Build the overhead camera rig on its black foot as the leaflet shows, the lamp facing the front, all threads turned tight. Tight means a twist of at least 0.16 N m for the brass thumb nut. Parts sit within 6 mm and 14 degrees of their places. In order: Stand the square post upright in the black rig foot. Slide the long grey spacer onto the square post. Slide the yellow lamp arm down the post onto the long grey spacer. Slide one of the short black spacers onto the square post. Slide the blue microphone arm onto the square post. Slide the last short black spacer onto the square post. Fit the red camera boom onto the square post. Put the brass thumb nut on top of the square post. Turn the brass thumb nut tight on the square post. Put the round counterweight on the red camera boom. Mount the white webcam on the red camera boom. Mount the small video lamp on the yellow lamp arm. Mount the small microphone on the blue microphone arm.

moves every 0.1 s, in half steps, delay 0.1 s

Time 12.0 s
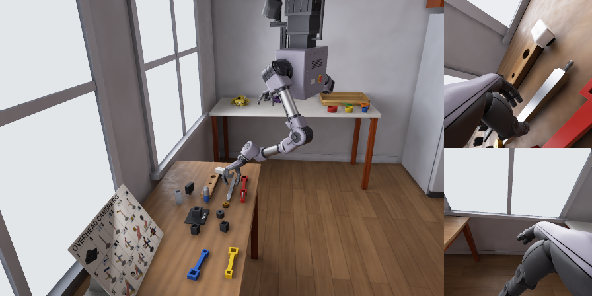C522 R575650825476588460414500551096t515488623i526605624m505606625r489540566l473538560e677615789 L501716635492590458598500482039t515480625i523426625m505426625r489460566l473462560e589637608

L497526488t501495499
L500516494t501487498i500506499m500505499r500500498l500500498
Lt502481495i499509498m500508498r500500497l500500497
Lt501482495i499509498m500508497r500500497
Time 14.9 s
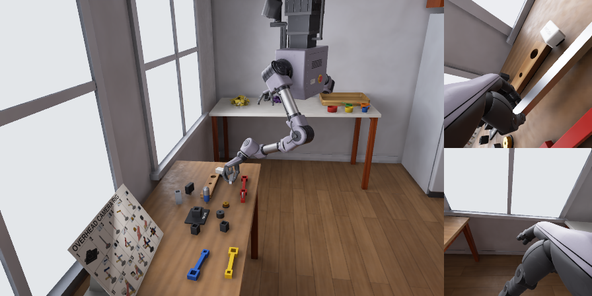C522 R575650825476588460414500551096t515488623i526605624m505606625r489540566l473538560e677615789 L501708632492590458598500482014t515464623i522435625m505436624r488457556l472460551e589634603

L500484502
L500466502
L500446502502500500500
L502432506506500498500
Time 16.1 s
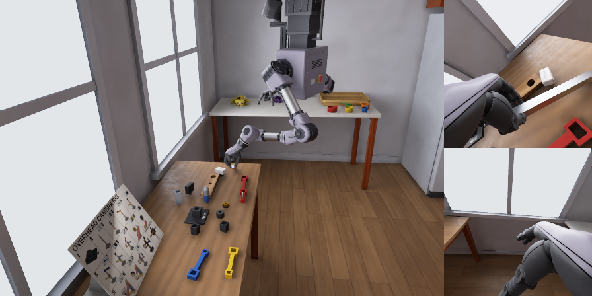C522 R575650825476588460414500551096t515488623i526605624m505606625r489540566l473538560e677615789 L505693651501600494598498482014t516465623i522435625m505437624r488457556l472460551e592630600

L513486563542498493500
L513482563542496493500
L510478559542498493500
L508478560540498493500
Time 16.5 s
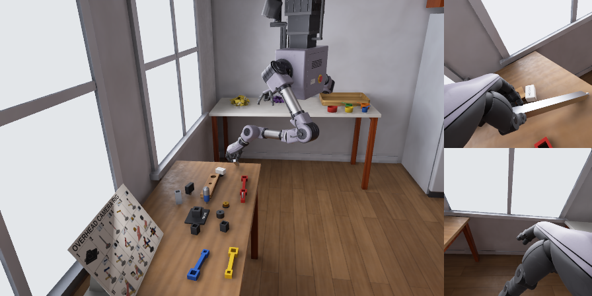C522 R575650825476588460414500551096t515488623i526605624m505606625r489540566l473538560e677615789 L508690665506597522599498483012t517464623i522437625m505437624r488457556l472460551e595631603

L506484558537504491500
L504492556535508491500t503466481m500519490
L502502550533516490500
L499510544531522490500t501469483i499515494m500521490
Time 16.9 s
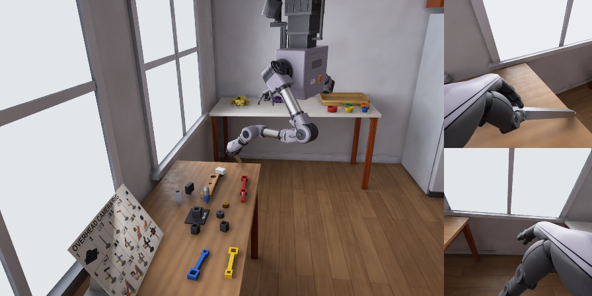C522 R575650825476588460414500551096t515488623i526605624m505606625r489540566l473538560e677615789 L510687678512588546598497479007t519460622i522441623m505436625r488457556l472460551e594632603

L493512541529524490500
L489512541531524490500t500469483i499511495m500522489
L481504537531524490500
L472496532533520490500
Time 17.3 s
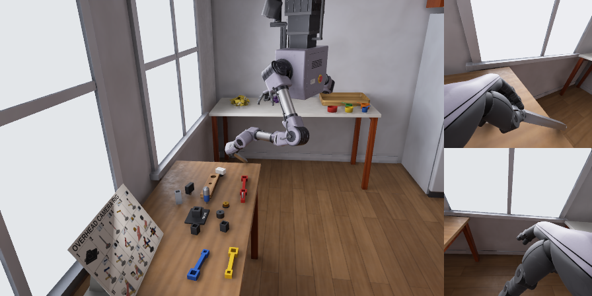C522 R575650825476588460414500551096t515488623i526605624m505606625r489540566l473538560e677615789 L509689688527575560593497463005t518460622i521446622m505435625r488457556l472460551e582633599

L456484525535514489500i500505498m500524488
L441474522537508489500
L425462513535502489500t501470483i500503499m500526487
L412454508533496492500
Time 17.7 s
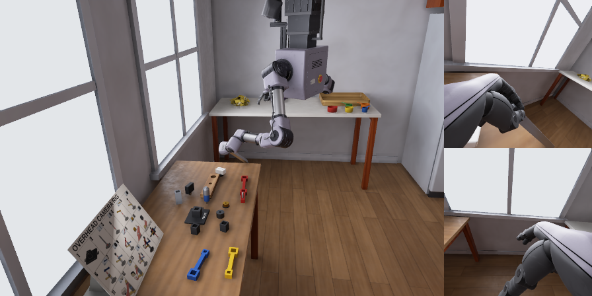C522 R575650825476588460414500551096t515488623i526605624m505606625r489540566l473538560e677615789 L500685694537556574589501454004t517459622i521448621m505434626r488457556l472460551e562632593

L402446501529488492500t502472484i500502499m500526486
L402444497525482492500
L401442493520480493500t503473486i500501500
L403442491516478495500
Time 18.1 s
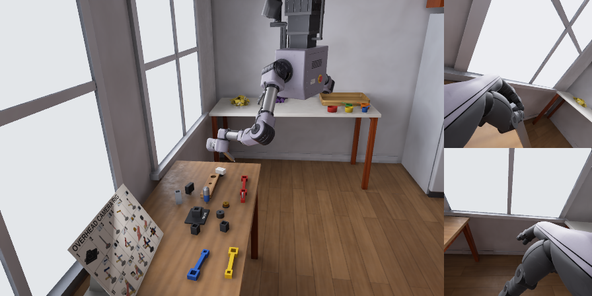C522 R575650825476588460414500551096t515488623i526605624m505606625r489540566l473538560e677615789 L480673694532539586593505463004t514459621i521448621m505433626r488457556l472460551e539624588

L405444491514478495500
L411452490512478493500
L429478491510482493500t504474487i500500499
L449508494508486495500
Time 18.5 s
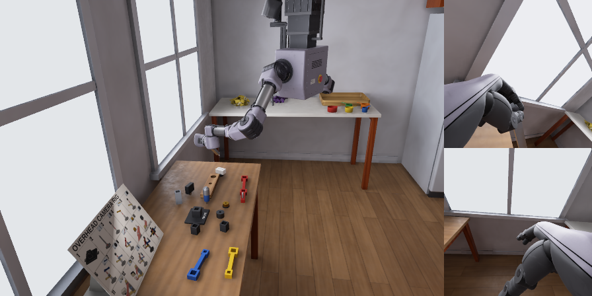C522 R575650825476588460414500551096t515488623i526605624m505606625r489540566l473538560e677615789 L461663692520531593597504478005t514459621i521447622m505432626r488457556l472460551e525616587

L470540496506490498500t504475487i500499500
L486558501
L496556502t505472485i500501500m500528484
L500540502
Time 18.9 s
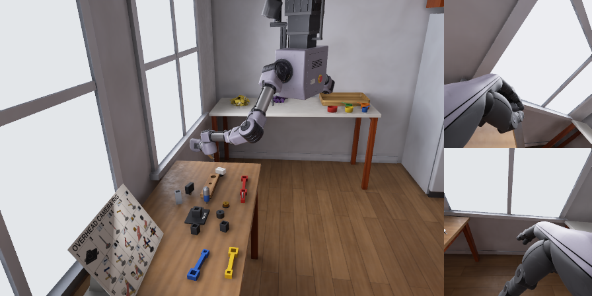C522 R575650825476588460414500551096t515488623i526605624m505606625r489540566l473538560e677615789 L455671691515528595598504483005t514459622i521446622m505432626r488457556l472460551e526623593

L500520500
hold
hold
hold
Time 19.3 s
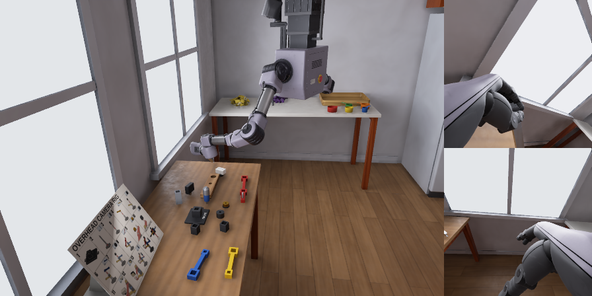C522 R575650825476588460414500551096t515488623i526605624m505606625r489540566l473538560e677615789 L455675691515528595599504483005t514459622i521446622m505432626r488457556l472460551e528627596

hold
L500498500m500529484
B497504500
B493509500
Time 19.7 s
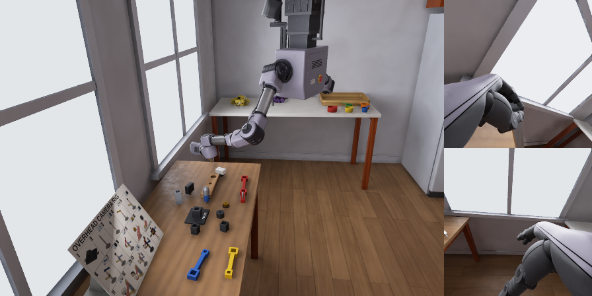C522 R575650825476588460414500551096t515488623i526605624m505606625r489540566l473538560e677615789 L455675691515528595599504483005t514459622i521446622m505433626r488457556l472460551e528627596

B486516501
Lt506472485i501500500m500529483 B480523501
B475529501
B470536501
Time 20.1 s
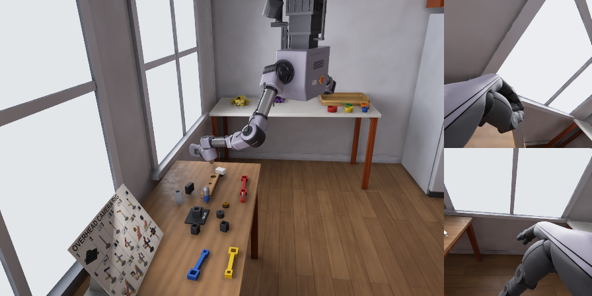C522 R575650816476588460414500551096t515488623i526605624m505606625r489540566l473538560e676615781 L455675682515528595599504483005t514459622i521446622m505433625r488457556l472460551e528627588

B466541502
Lt504471484i500501500m500529483 B461545502
B458548502
B455552501
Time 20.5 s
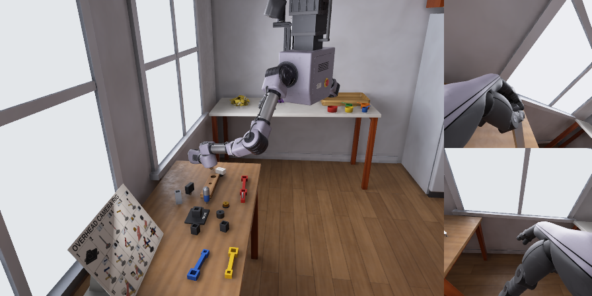C522 R574650796477588459414500550096t515488623i526605624m505606625r489540566l473538560e676615761 L455675662515528595599504484005t515459622i521446622m505433625r488457556l472460551e528627567

B453555502
B452557502
B452556502
B453556502
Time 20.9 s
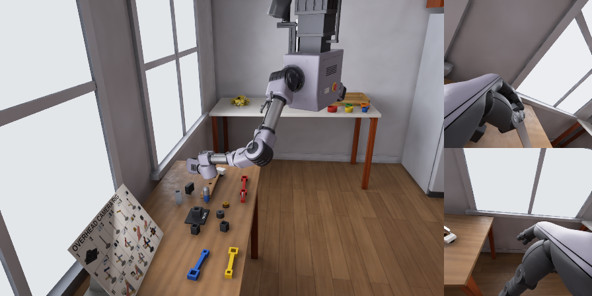C522 R573650763477588459413500550096t515488623i526605624m505606625r489540566l473538560e675615732 L455675628514528595599504484005t516459622i521446622m505433625r488457556l472460551e529627537

B453555502
B453554502
B455552502
Li501500500m500529482 B459548502
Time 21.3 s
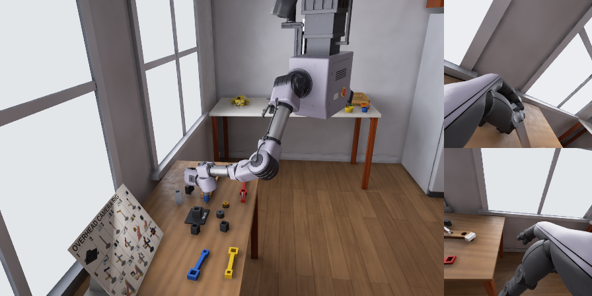C522 R573650733477588459413500549096t515488623i526605624m505606625r489540566l473538560e675615702 L455675597513528595599504485005t516460622i521446622m505434625r488457556l472460551e530627507

B463544501
B468538501
L500500502500500500500 B471533501
B476527501
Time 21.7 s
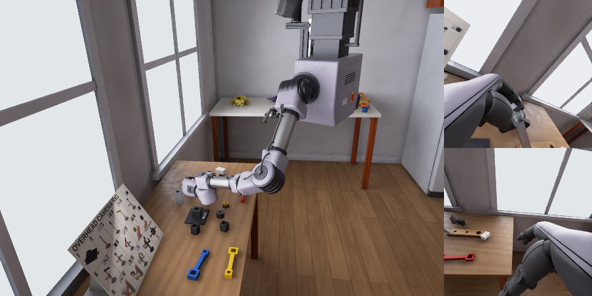C522 R572650710477588459413500549096t515488623i526605624m505606625r489540566l473538560e675615678 L456675574513528595599504485005t517460622i521445623m505434624r488457556l472460551e530627483

B482521501
B488515501
B494508500
hold
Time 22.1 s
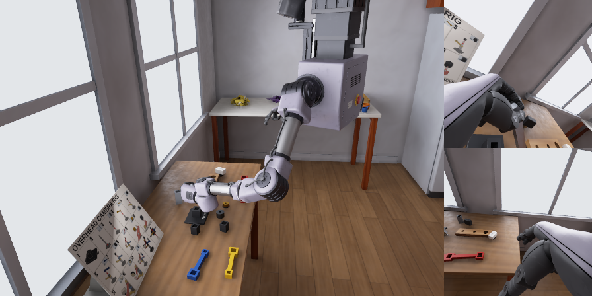C522 R572650699477588459413500549096t515488623i526605624m505606625r489540566l473538560e675615666 L456675562513529595599504486006t517460622i521445623m505434624r488457556l472460551e531627470

Lt501470483
hold
hold
L500500500
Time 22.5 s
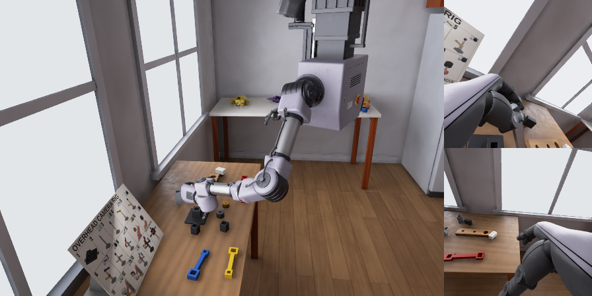C522 R572650699477588459413500549096t515488623i526605624m505606625r489540566l473538560e675615666 L456675563513528595599504486006t516460622i521445623m505434624r488457556l472460551e531627470

R502500502500502500500 L500504508
R504500504 L501510514500502500500
R506500508500504500500 L503516518500504500500
R506500508500504500500 L501520518502504500500
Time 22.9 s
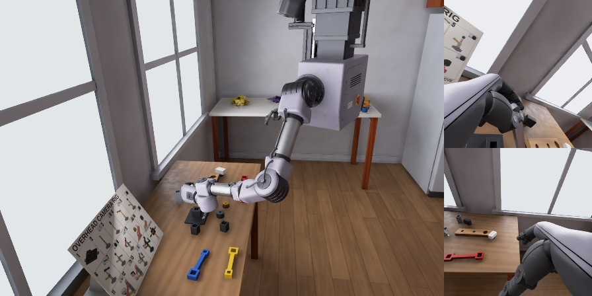C522 R573650700477588459413500550096t515488623i526605624m505606625r489540566l473538560e676614666 L456676565514529595599504485006t516460622i521445623m505434624r488457556l472460551e531628471

R504500504 L501518514
L500514508500502500500
L500508502
hold
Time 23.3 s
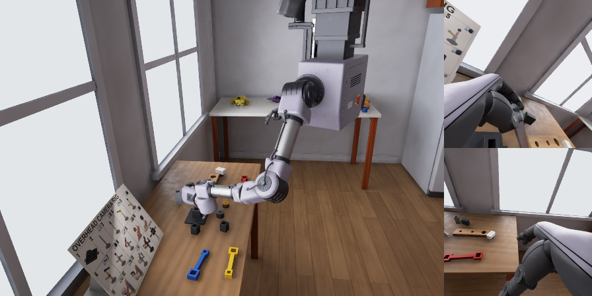C522 R573650701476588460414500551096t515488623i526605624m505606625r489540566l473538560e677612666 L456680567516528595598504482006t516460622i521445623m505434624r488457556l472460551e532632475

hold
hold
L500498502t501471484
L500498504 B500500502
L500500508 B500500504
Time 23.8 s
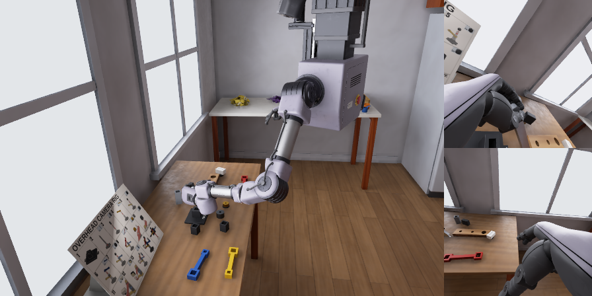C522 R573650701476588460414500551096t515488623i526605624m505606625r489540566l473538560e677612666 L456680567516528595598504483006t516460622i521445623m505434624r488457556l472460551e532632476

L501500514500502500500 B500500506
L501500520500504500500 B500501507
L501500524500504500500 B500501509
L501500526500504500500 B500501511
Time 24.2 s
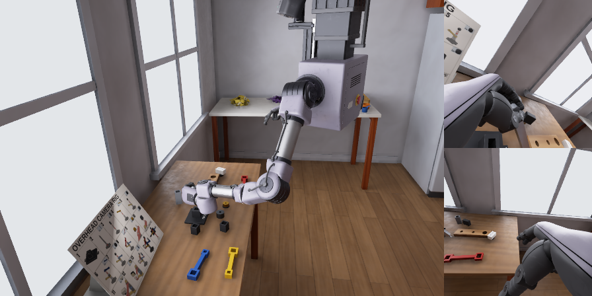C522 R571650700477588459413500550096t515488623i526605624m505606625r489540566l473538560e675612667 L456680567516528595598504483006t516460622i521445623m505434624r488457556l472460551e534634477

L503498530500504500500 B499501513
L503498534500506500500 B499501514
L502500536500506500500 B499501516
L502500540500508500500 B500501517
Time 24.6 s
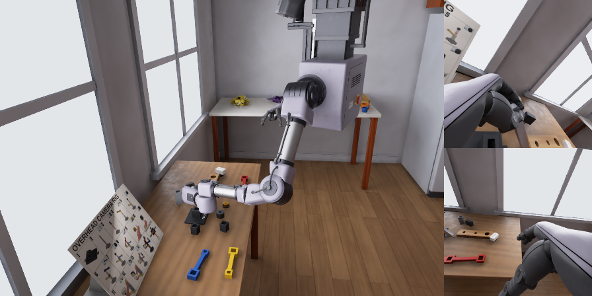C522 R566650698478588459412500547096t515488623i526605624m505606625r489540566l473538560e671612669 L456680568516528595598503483006t516460622i521445623m505434624r488457556l472460551e537637479

L503500544500508500500 B500502519
L503500546500508500500 B499502520
L504500548500508500500 B499502522
L505500552500508500500t500471484i501501500 B499502523
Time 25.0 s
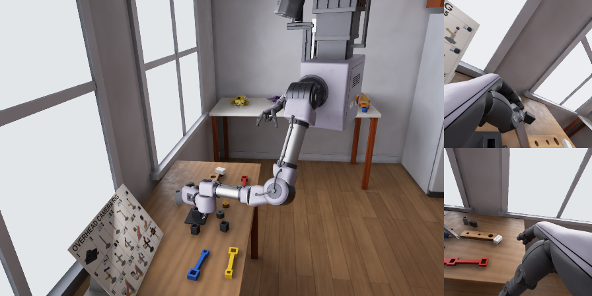C522 R558650695481588457409500542096t515488623i526605624m505606625r489540566l473538560e665612672 L456680568516528595598503482006t516460622i521445623m505434624r488457556l472460551e541641483

L504500554500510500500 B499502523
L503498556500510502500 B499502524
L504500557500510500500 B499502524
L505500557500510500500 B499502525
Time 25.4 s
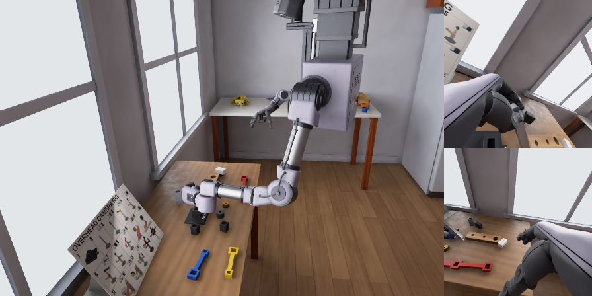C522 R549650691484588456407500536096t515488623i526605624m505606625r489540566l473538560e657612674 L456680568516528595598504482006t516460622i521445623m505434624r488457556l472460551e544644487

L504498559500510500500 B499502526
L505500557500510500500 B499502526
L504498560500510500500 B499502526
L505500560500510500500 B499502526
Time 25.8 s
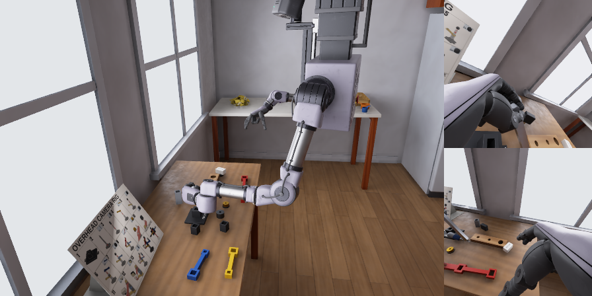C522 R540650686487588455404500529096t515488623i526605624m505606625r489540566l473538560e648612677 L456680568516528595598504482006t516460622i521445623m505434624r488457556l472460551e547646492

L503500560500510500500 B500502526
L505500557500510502500 B500502525
L504498557500510502500 B499502524
L504500553500510500500 B499502523
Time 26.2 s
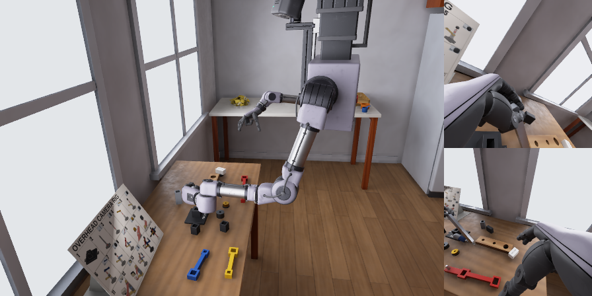C522 R530650680490588454402500522096t515488623i526605624m505606625r489540566l473538560e639612679 L456680568516528595598504482005t516460622i521445623m505434624r488457556l472460551e548647497

L504500551498510499500 B499502522
L503500551498510499500 B499502522
L503498549500508500500 B499501521
L506500544500508500500 B499501520
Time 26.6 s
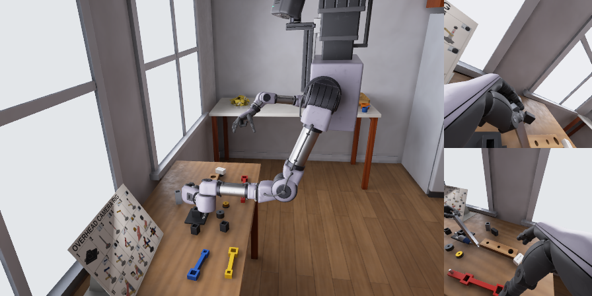C522 R522650674493588454401500516096t515488623i526605624m505606625r489540566l473538560e631612680 L456680569517529594598504482005t515460622i521445623m505434624r488457556l472460551e549647501

L504498542500508500500 B500501518
L502500539500506500500 B500502517
L500500532500506500500 B500502515
L503500529500506500500 B499501514
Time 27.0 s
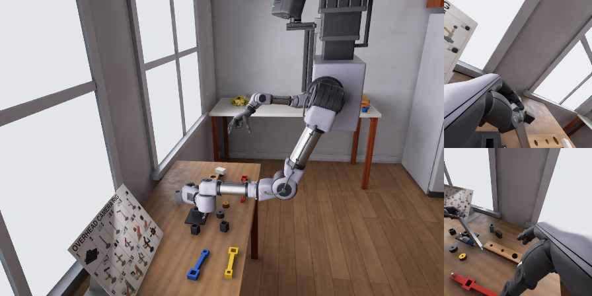C522 R516650668496588453401500510096t515488623i526605624m505606625r489540566l473538560e624612681 L456680569516529594598504482005t515460622i521445623m505434624r488457556l472460551e549646504

L504498528 B499501512
L502498525500504500500 B499501510
L500500520 B500501508
L499500513 B500500507
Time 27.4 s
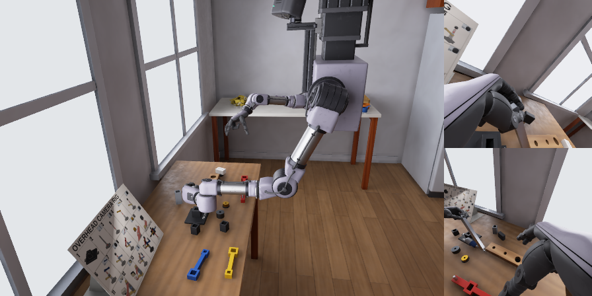C522 R512650665497588453400500507096t515488623i526605624m505606625r489540566l473538560e620612681 L457680569516528594598504482005t515460622i521445623m505434624r488457556l472460551e549645505

L500500509500502500500 B500500505
L502500505
hold
Lt499471484
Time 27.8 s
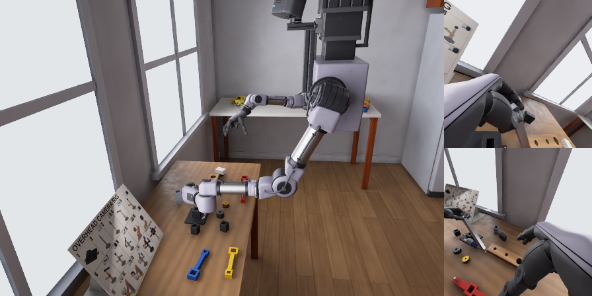C522 R510650663498588453400500505096t515488623i526605624m505606625r489540566l473538560e618612681 L456680568516528594598504482005t515460622i521445623m505434624r488457556l472460551e549644506

hold
hold
R493506492496500498500t500501500i500499500m500499500 Lt504473486i499510495m500527486
R482516483492502498500t500504501i500496501m500495500
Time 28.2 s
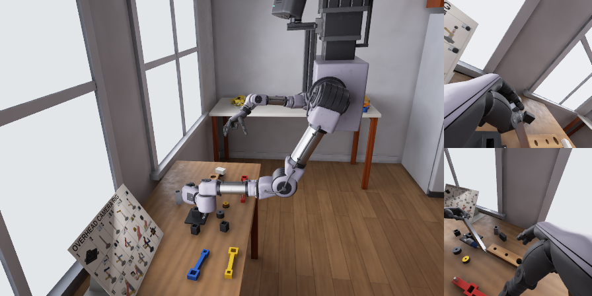C522 R511650663498588453400500505096t515488623i526605624m505606625r489540566l473538560e618612681 L457680569517528594598504482005t513459621i521446623m505433624r488457556l472460551e549644506

R466530464486504496500t500508501i499493501m500492500 Lt504473485i500506496m500528484
R456540453481506493500t500510501i499490501m500490500 Lt503472485i500502499m500529484
R444548441475506493500t500511500i499489500m500489500
R439552436473506492500t500511500i499490500m500489500
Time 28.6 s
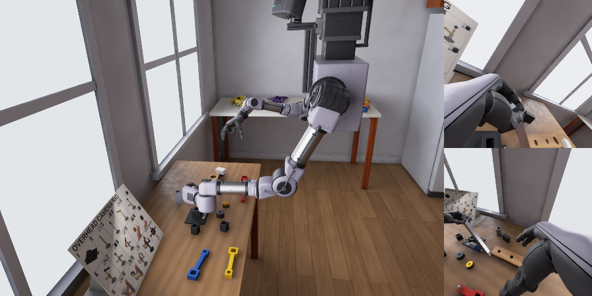C522 R505655657499584445400504508088t515495624i525598626m505599625r489540566l473538560e610627670 L457680569517529594598503482003t514459622i521450620m505433624r488457556l472460551e549644506

R435556432473506492500t500511500i499490500m500489500
R435556430473506492500t500511500i499490500m500489500
R437556431473506492500t500511500i499489500m500489500
R435558430471508491500t500511500i499490500m500489500
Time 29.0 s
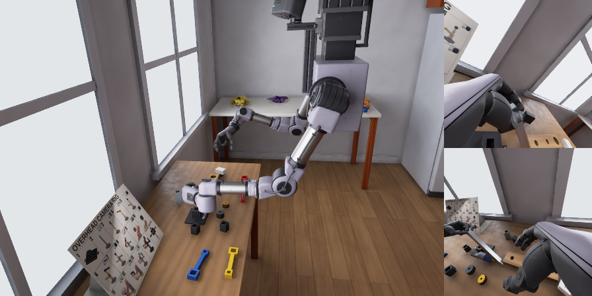C522 R492666642501571430401512510061t515509624i524584626m505585625r489540566l473538560e593640651 L456680569516529594598504482004t514459622i521449621m505433624r488457556l472460551e549644506

R435558432473508492500t500510499i500496499m500495499r500500499l500500499
R435558430473508492500t500498500i500499500m500499500r500500499l500500501
R438556434473508492500t500498500i500498500m500498500r500499500l500500501
R437558431473508492500t500499500i500499500m500500501r500500501l500500501
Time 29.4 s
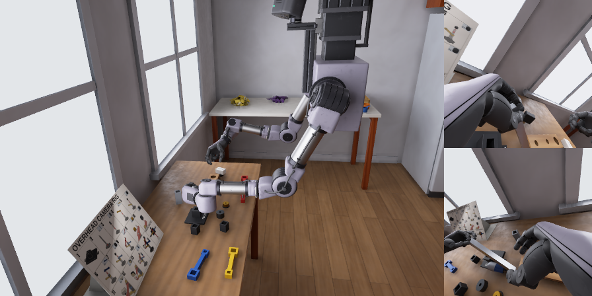C522 R479677628502555417403520511042t515520624i523576625m505576625r489540566l473538559e578642637 L456680569516529594598504482004t514459622i521449621m505433624r488457556l472460551e549644506

R442554431475508493500t501519497i499491499m500492498r500500499l500500498
R447554425477506493500t500501500i500499500m500499500r500501500l500500499
R462548425483506494500t500502500i500498500m500498500
R475540431491504496500t499493501i500503500m500503501r500500501
